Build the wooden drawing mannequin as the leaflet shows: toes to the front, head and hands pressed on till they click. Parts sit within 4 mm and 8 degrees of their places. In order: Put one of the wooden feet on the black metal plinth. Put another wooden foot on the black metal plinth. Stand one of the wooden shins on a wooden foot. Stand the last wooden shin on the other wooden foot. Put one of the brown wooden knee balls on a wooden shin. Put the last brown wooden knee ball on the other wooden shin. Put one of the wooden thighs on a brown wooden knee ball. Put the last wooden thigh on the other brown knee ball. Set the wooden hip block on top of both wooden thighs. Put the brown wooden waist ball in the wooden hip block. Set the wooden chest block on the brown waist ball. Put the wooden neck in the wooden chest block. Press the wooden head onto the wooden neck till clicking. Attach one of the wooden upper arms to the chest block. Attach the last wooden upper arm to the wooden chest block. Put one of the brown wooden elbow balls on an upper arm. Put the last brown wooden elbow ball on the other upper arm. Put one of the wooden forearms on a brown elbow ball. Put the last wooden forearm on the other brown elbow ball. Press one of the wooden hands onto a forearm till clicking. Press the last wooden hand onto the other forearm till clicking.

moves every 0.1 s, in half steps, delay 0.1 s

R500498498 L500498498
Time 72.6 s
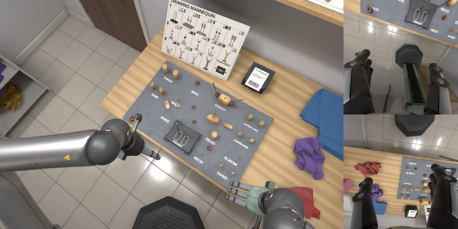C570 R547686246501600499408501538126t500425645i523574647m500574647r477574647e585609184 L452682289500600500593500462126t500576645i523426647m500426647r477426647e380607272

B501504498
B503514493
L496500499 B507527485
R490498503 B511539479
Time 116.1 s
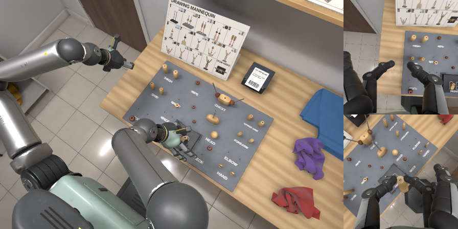C570 R493701303549586510522499402012t500483644i523578645m500513646r477579645e491592246 L433695389529587541582500443027t500523645i523398629m500479647r477398629e342633336

R485484520501464502500
R485488520501464502500
R485494517502466499500e517502496
R490506510502476499500e522512511
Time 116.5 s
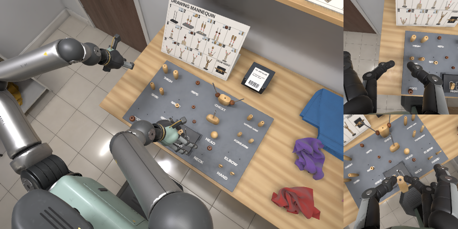C570 R489698308544587523548499412012t500483644i523578645m500513646r477579645e493590242 L433695389529587541582500443027t500523645i523398629m500479647r477398629e342633336

R495516503500488500500e520516518
Re512510514
hold
R501498497
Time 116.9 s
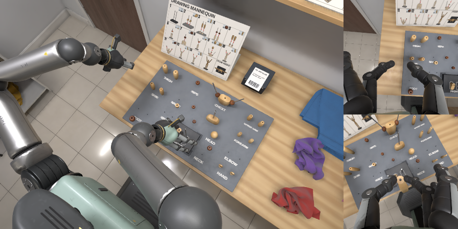C570 R488700309542587527555499416012t500483644i523578645m500513646r477579645e497592244 L433695389529587541582500443027t500523645i523398629m500479647r477398629e342633336

hold
hold
hold
R503498498
hold
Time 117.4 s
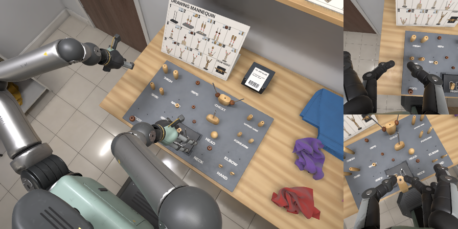C570 R488700309542587527555499416012t500483644i523578645m500513646r477579645e497592244 L433695389529587541582500443027t500523645i523398629m500479647r477398629e342633336

hold
R501500497
R503500498
R507500500500498500500
R511500502
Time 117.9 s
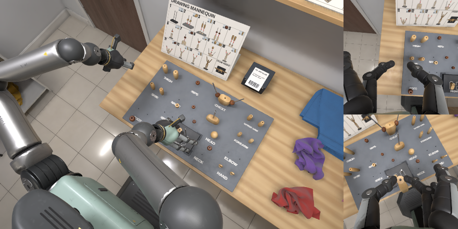C570 R489700309542587527555499416012t500483644i523578645m500513646r477579645e497592244 L433695389529587541582500443027t500523645i523398629m500479647r477398629e342633336

R511500502498498501500
R511500502
R511500502500498500500
R511500502
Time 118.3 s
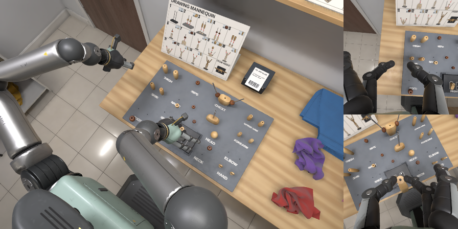C570 R491701311541587527556499417012t500483644i523578645m500513646r477579645e499593244 L433695389529587541582500443027t500523645i523398629m500479647r477398629e342633336

R510500500500498500500
R510502500
R510504500500498500500
R509508499
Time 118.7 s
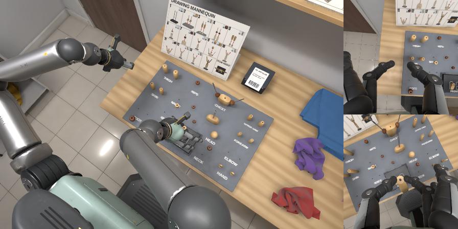C570 R494701312541587527557498418012t500483644i523578645m500513646r477579645e501593244 L433695389529587541582500443027t500523645i523398629m500479647r477398629e342633336

R506508498498498501500
R502510499
R501510497
R501510497
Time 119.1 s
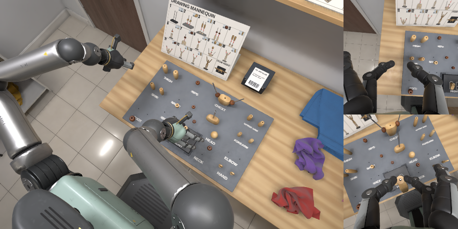C570 R494704312540588527558498419012t500483644i523578645m500513646r477579645e502595246 L433695389529587541582500443027t500523645i523398629m500479647r477398629e342633336

R501510497
R501510497
hold
hold
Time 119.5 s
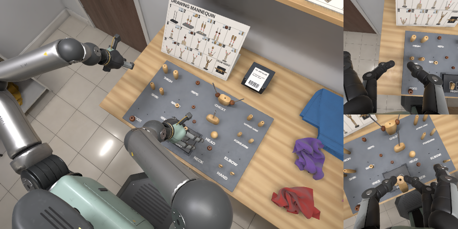C570 R494706312540588527558498419012t500483644i523578645m500513646r477579645e502595247 L433695389529587541582500443027t500523645i523398629m500479647r477398629e342633336

hold
R502506496498500504500
R502510496494500509500t500511496i500499500m500483493r500499500
R503506498488502518500t500510496m500484493
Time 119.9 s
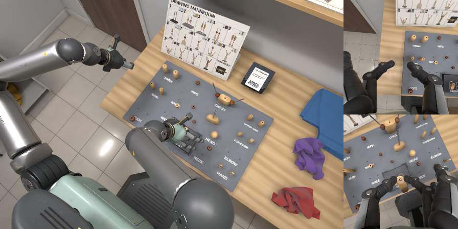C570 R494707312538589525558498419013t500483644i523578645m500513646r477578645e504596247 L433695389529587541582500443027t500523645i523398629m500479647r477398629e342633336

R504500499482502527500m500485494
R507498500480500531500t500509497e549516490
R506498498480500531500
R504500499480500531500
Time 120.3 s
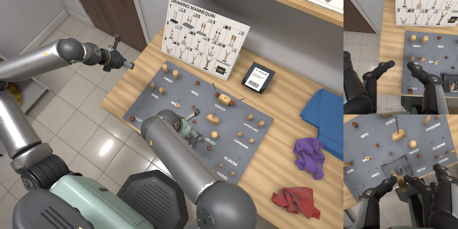C570 R495708312518598511558498418013t500483644i523577645m500513646r477577645e514599245 L433695389529587541582500443027t500523645i523398629m500479647r477398629e342633336

R504500499478500532500m500486494
R504500499477500530500
R504500499479500529500
R504500499480500531500t500507498m500492497
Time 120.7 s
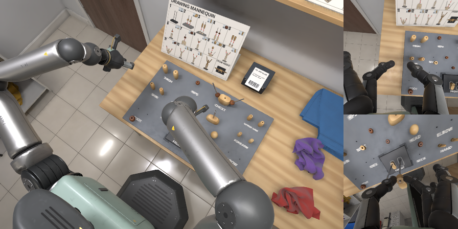C570 R495708312495600494558498418012t500483644i523577645m500513646r477577645e521605247 L433695389529587541582500443027t500523645i523398629m500479647r477398629e342633336

R504502499480502531500t500504499i500502499m500495499r500502499
R506502498479502529500i500505498r500505498
R504502499479500529500i500506497r500506497
R504502499480500531500t500505498i500506497m500494498r500505497
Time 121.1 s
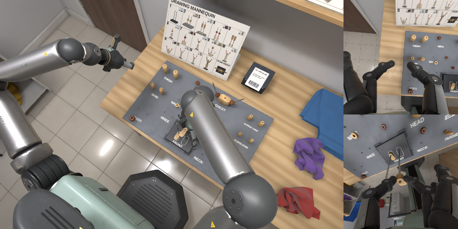C570 R496708313473594478558498418013t500482645i523581644m500513647r477581644e525612252 L433695389529587541582500443027t500523645i523398629m500479647r477398629e342633336

R504502499480500531500t500506498i500502499m500493497r500502499
R503504498479500529500i500499500r500499500
R503506498480500528500i500498501r500498501
R503514498483500524500t500507498i500497502m500492497r500497502
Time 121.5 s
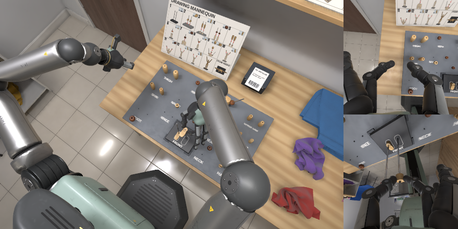C570 R496709313453581465558498418013t500482645i523582643m500513647r477582643e525620258 L433695389529587541582500443027t500523645i523398629m500479647r477398629e342633336

R502524496486500519500t500508497i500497502m500490496r500497502
R502544496494500512500t500509497m500489496
R501562494t500509496i500497501m500487495r500497501
R501572494
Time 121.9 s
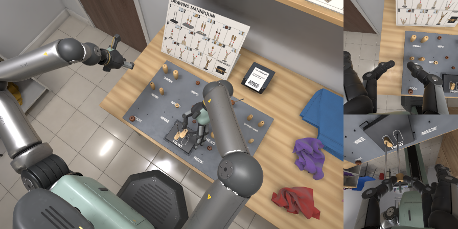C570 R496718313446573459558498419012t500483645i523579645m500512646r477579645e526629263 L433695389529587541582500443027t500523645i523398629m500479647r477398629e342633336

R501572494500502500500m500488495
R499572496
R501572494
R501570494
